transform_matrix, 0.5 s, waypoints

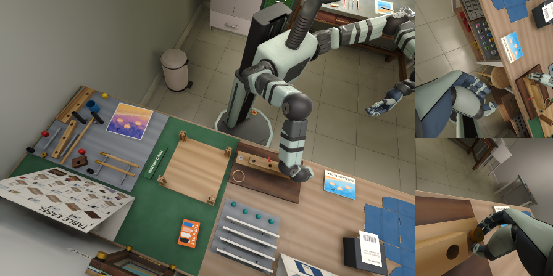R 512 -233 43, 0 0 -100, 32 95 0, 25, tips 9 19 104, 20 58 105, 5 56 104, -8 34 52. L 474 140 244, -32 -91 -28, -39 -14 91, 20, tips 12 -23 105, 18 -55 105, 4 -55 105, -10 -56 102. Base. Camera 439 -750 962, -33 26 -91, 57 82 3
right matrix: -0.947 0.322 -0.001 0.512 0.322 0.947 -0.002 -0.233 0.001 -0.003 -1.000 0.043; gripper: 0.025; thumb: 0.009 0.019 0.104; index: 0.020 0.058 0.105; middle: 0.005 0.056 0.104; ring: -0.008 0.034 0.052
left matrix: 0.865 -0.390 -0.316 0.474 -0.395 -0.140 -0.908 0.140 0.310 0.910 -0.275 0.244; gripper: 0.020; thumb: 0.012 -0.023 0.105; index: 0.018 -0.055 0.105; middle: 0.004 -0.055 0.105; ring: -0.010 -0.056 0.102
base: 0.000 0.000 0.000

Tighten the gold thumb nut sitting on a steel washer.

right matrix: -0.895 -0.447 -0.003 0.511 -0.447 0.895 0.001 -0.231 0.002 0.002 -1.000 0.043; gripper: 0.030; thumb: 0.012 0.020 0.105; index: 0.020 0.062 0.105; middle: 0.005 0.060 0.105; ring: -0.008 0.034 0.055
left matrix: 0.865 -0.390 -0.316 0.474 -0.396 -0.141 -0.908 0.140 0.310 0.910 -0.276 0.244; gripper: 0.019; index: 0.018 -0.056 0.105; middle: 0.003 -0.055 0.105
